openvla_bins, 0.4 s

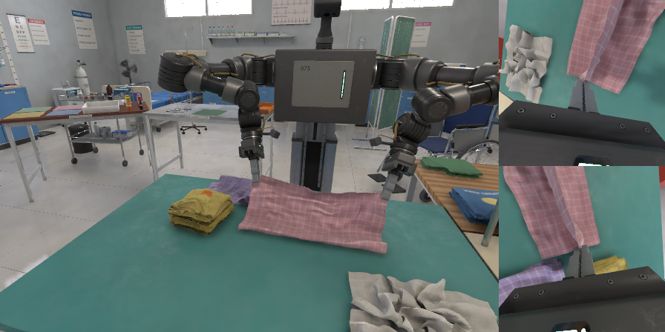R 22 42 896, 10 98 -16, -30 -12 -95, 2. L 389 84 794, -38 92 -4, 17 11 98, 2. Base. Camera 1277, 0 -93 -37

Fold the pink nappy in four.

133 151 156 124 129 129 0 133 150 156 125 128 129 0 128 128 128
